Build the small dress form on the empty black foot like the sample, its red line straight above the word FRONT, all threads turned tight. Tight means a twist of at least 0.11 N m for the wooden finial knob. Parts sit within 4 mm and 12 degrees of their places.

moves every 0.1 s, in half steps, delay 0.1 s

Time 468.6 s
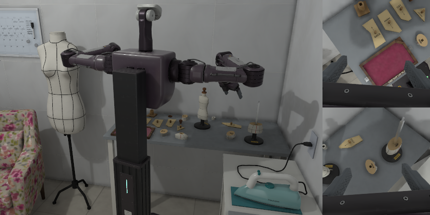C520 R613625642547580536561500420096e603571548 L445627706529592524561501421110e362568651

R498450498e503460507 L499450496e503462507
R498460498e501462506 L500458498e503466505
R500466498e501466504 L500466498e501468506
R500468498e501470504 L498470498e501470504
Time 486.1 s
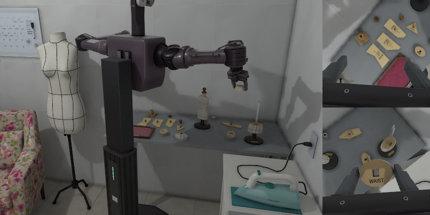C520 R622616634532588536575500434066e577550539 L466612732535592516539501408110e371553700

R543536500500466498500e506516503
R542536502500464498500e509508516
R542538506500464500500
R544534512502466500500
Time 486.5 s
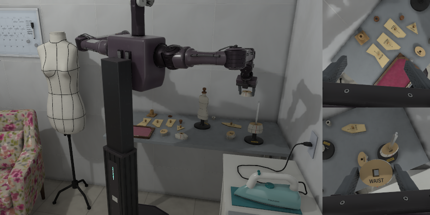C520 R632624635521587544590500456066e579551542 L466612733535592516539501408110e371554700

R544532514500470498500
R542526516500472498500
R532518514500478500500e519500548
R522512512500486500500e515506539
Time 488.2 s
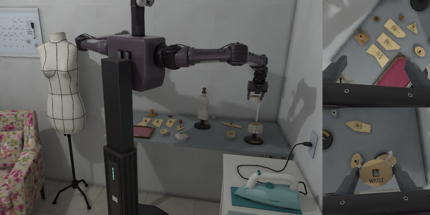C520 R646632642510587548598501479066e586550559 L466612732535592516539502408110e371553700

R542500536
R535502529
R523504517
R511510506
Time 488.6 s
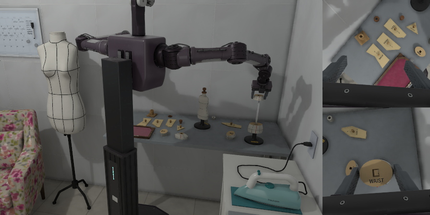C520 R655633649510588547598501479066e588551571 L466613733535592516539501408110e371553700

R502518500
R500522500
R498522500
R498518500
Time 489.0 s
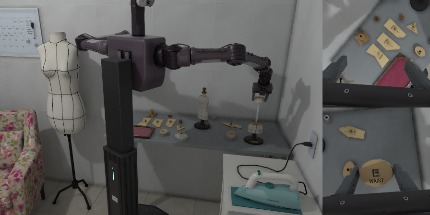C520 R655638649510587548598500479066e588553573 L466612732535592516539502408110e371553700

R498512500
R498506500
R496506497
R497512495
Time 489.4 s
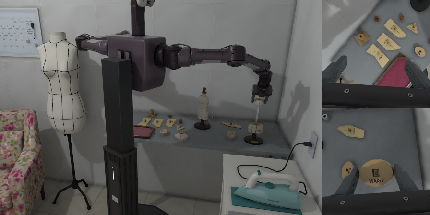C520 R656640650510587548598500479066e588554573 L466612733535592516539501408110e371553700

R497524495
R496550497498500500506
R498578498498500502506
R502574500500500500506
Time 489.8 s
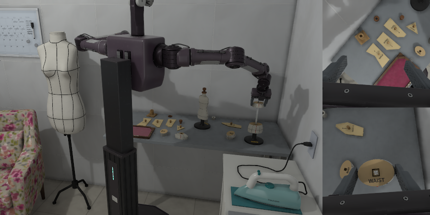C520 R655650649510588547598500479071e588559576 L465613733535592516539501408110e371554700

R498570498500500500506
R495566495500500498506
R495564495502500498506
R496560497502500500506
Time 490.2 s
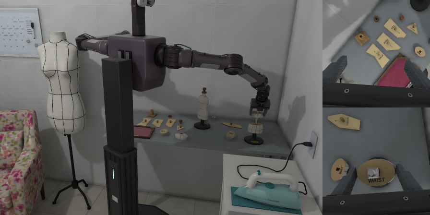C520 R655665649510587548598500479075e588568581 L466612732535592516539502408110e371553700

R496552499500500500500
R498536500500502498506
R498522500500502500517
R498510498500500500500
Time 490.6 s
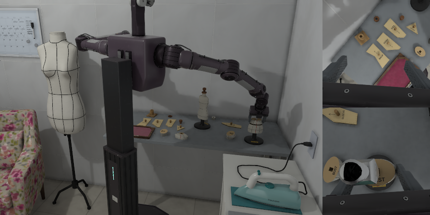C520 R656675649510587548598500478090e586575586 L466612733535592516539501408110e371553700

hold
hold
hold
hold
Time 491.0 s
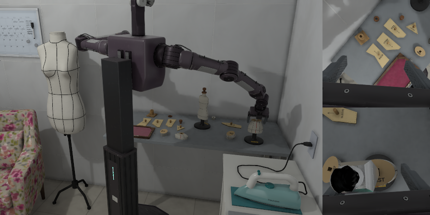C520 R656675649510587548598500478092e585576586 L466612732535592516539501408110e371553700

hold
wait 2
R494496497
hold
hold
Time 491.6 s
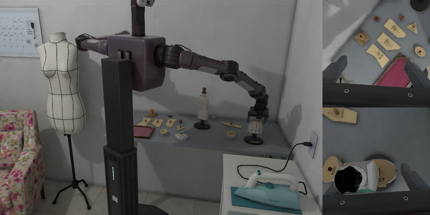C520 R655675649510587548598500478092e586576586 L466612733535592516539501408110e371553700

hold
R494486487
R489474472
R482464454
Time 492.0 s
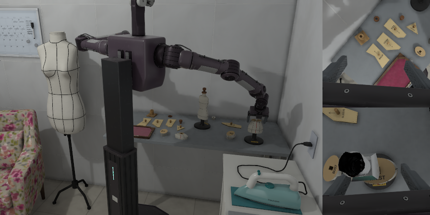C520 R655672646510587548598500478092e587572581 L466613733535592516539501408110e371553700

R470460444
R444466441
R419476446
R400486459e480472411
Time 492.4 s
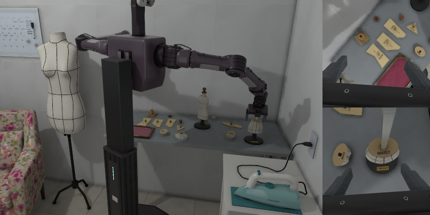C520 R643666634511587548598500478092e586563559 L466612732535592516539501408110e371553700

R394494470500500500500
R392502478502508500500
R393506482502518500500
R392510488504524501500
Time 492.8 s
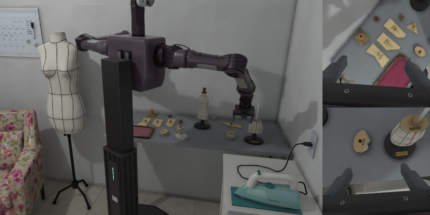C520 R623666629514587548596500473092e581561545 L466612733535592516539501408110e371554700

R393510494506528499500
R392512498504532499500
R394514503504534499500
R397516507505534497500
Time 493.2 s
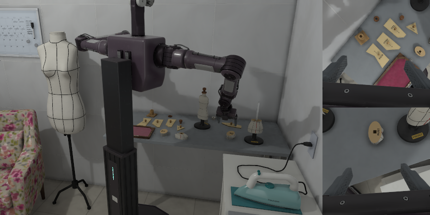C520 R596668628527585545586500449092e576562536 L466612732535592516539501408110e371554700

R399516510505534497500
R398518513502534498500
R397520515502536498500
R401518520502538498500
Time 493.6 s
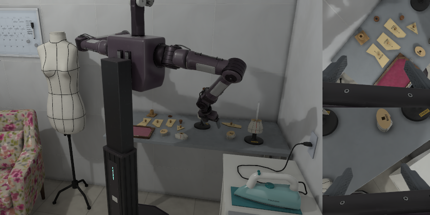C520 R574673632540583538569500428092e581569547 L466612733535592516539501408110e371554700

R404520523500536498500
R414518527500532498500
R422514526500530500500
R426516525500530500500
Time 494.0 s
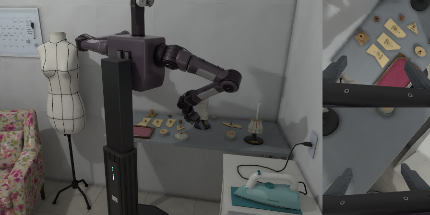C520 R554676638549583527549500413092e579590562 L466613733535592516539501408110e371554700

R420520528500534502500
R410522536500536502500
R407524542497538504500
R409522550499536504500
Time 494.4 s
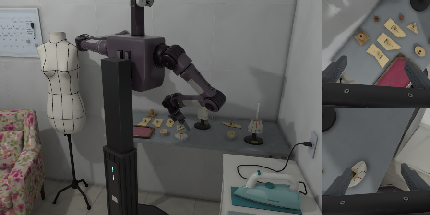C520 R535681646553584512523500403092e560615571 L465612732535592516539501408110e371554700

R412524555501534504500
R416524560501534504500
R417524562501532506500
R423524565501530506500
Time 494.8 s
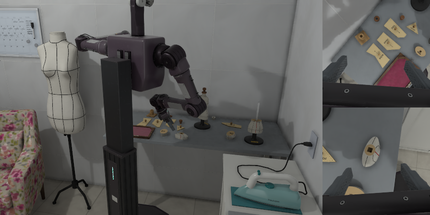C520 R516687660551586498496500400092e540626589 L465613733535592516539501408110e372554700

R433526565501526504500
R447526557501522504500
R468522541503516505500
R485518524504508503500
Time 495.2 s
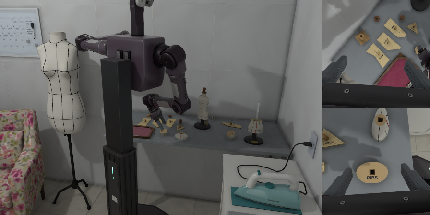C520 R504693673548587489479499402092e525627603 L465613733535592516539501408110e372554701

hold
R500500498
hold
R498500498500500500500
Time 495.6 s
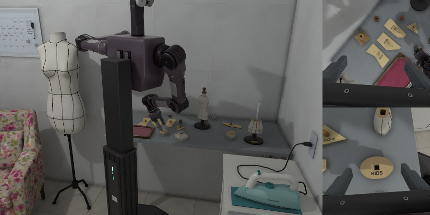C520 R504694674547588489478500403092e524626605 L466612733535592516539501408110e372554701

hold
hold
hold
hold
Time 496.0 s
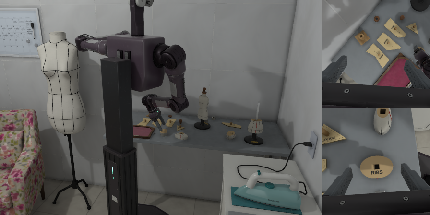C520 R503694674547587489478500403092e524626605 L465613733535592516539501408110e372554701

R505498497
R505500495
R503500496
hold
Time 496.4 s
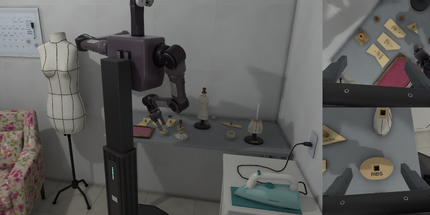C520 R504694674547587489478500403092e524626604 L465612733535592516539501408110e372554701

hold
R507510497500500500496
R515524495500502500500
R513538494
R507544497
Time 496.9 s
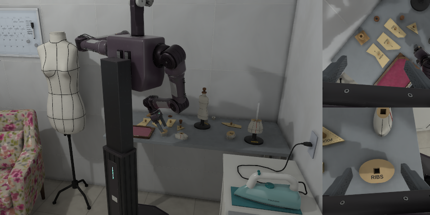C520 R506700674547587488477500403088e524626605 L465612733535592516539501408110e372554701

R502536498502500500496
R500524498
R499510496500500500496
hold
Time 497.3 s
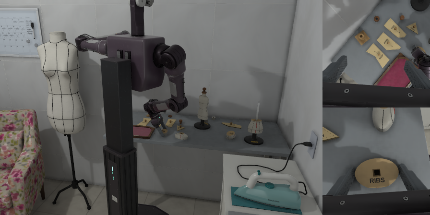C520 R506706674547587489477500403080e523626606 L465613733535592516539501408110e372554701

R500500498500500500496
hold
R500498498500500500496
hold
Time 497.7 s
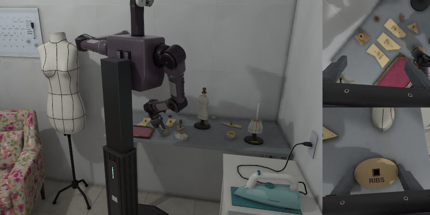C520 R506706674547587488477500403074e522626606 L465612733535592516539501408110e372554701

R501498496502500500496
hold
R500498498500500500496
hold
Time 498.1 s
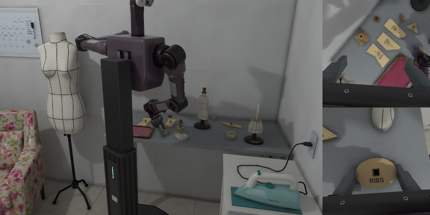C520 R506706674547587489477500403069e523626606 L465612733535592516539501408110e372554701

R500496498500500500496
R501484496500498500500
R505468497500496500496
R523452494500490500500
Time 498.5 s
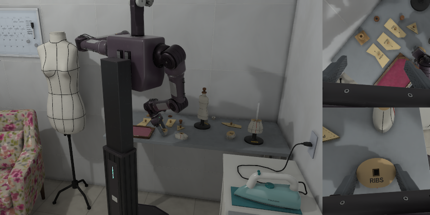C520 R507702674547587489478500402066e524626605 L465613733535592516539501408110e372554701

R549442491500482498496
R570440485501476496500
R585442481499472496496
R589446480499470496500
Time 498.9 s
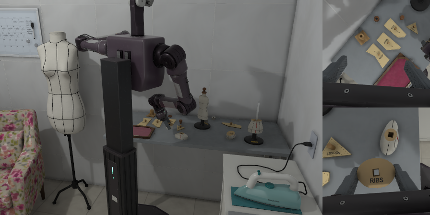C520 R521689671550587498496500400064e538626595 L465612733535592516539501408110e372554701

R592450478499468496500
R592454478501468496506
R590454476501466496500
R590456476501466496500
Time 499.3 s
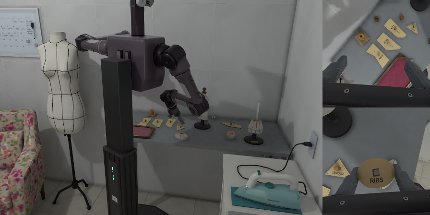C520 R541679667551585511521500402064e552621580 L465612733535592516539501408110e371554700

R590456476501466496500
R590456474500464498500
R588458474500464498500
R586458475502464498500e501478421
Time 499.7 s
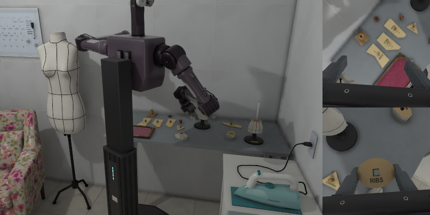C520 R561669662547584525547500412064e559615563 L466612733535592516539501408110e371554700

R586458475502464500500e485488430
R587458471500464500500e489488449
R591456472498466500500
R589458472498466502500
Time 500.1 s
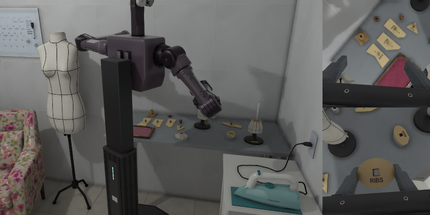C520 R580660656538584537570500428064e558611551 L465612733535592516539501408110e371554700

R589458470498466502500
R589456470498466502500
R587456469498466502500
R585456471498468502500
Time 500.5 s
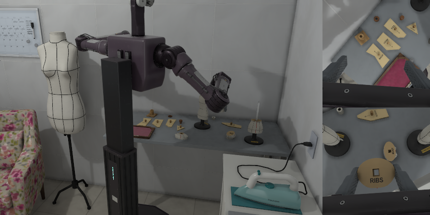C520 R600651650526586544586500450064e566600546 L466612733535592516539501408110e371554700

R585458471498468502500
R587458471498470502500
R586458473498472502500
R586458475498476502500e542448528
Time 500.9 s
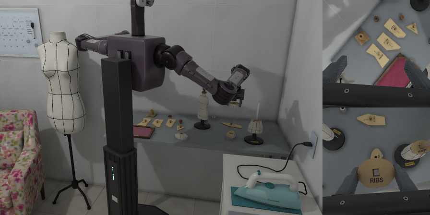C520 R620641644514587547596500471064e573592548 L466612733535592516539501408110e371554700

R588458478496482499500e543442532
R587460480498490500500e535454539
R576466488e530464544
R558476497e523472541
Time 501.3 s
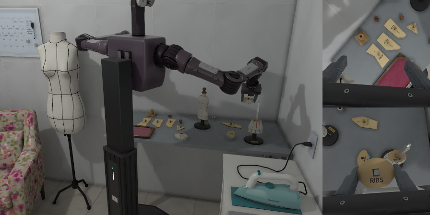C520 R639633640509588547598501480064e581580555 L466612732535592516539501408110e371554700

R538484503
R518492503
hold
hold
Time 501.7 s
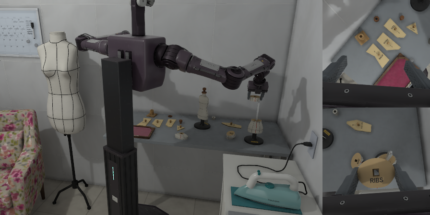C520 R645632641509588547598501480064e583578560 L466612733535592516539501408110e371553700

hold
hold
hold
R496498499
R496498501
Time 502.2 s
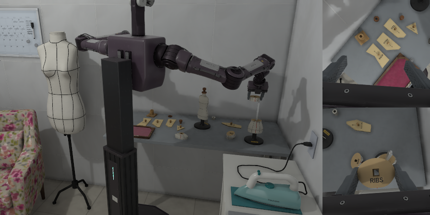C520 R644632641509588547598501480064e583578560 L466612732535592516539501408110e371553700

R496498499
hold
hold
hold
R509498508
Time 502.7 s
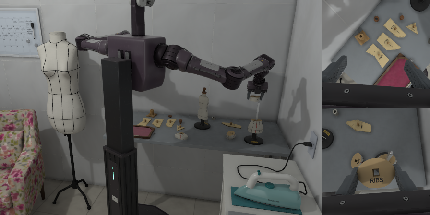C520 R644632641509588547598501480064e583578560 L466612732535592516539501408110e371553700

R521500518
R533500529
R539500532
R532500524500502498500
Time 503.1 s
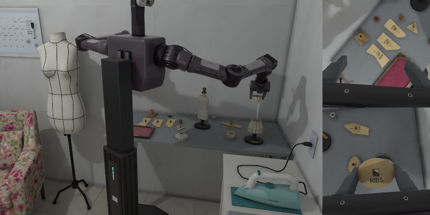C520 R652632646509588547598501480064e586577571 L466612733535592516539502408110e371553700

R519502516
R509510508
R504518501
R500520500
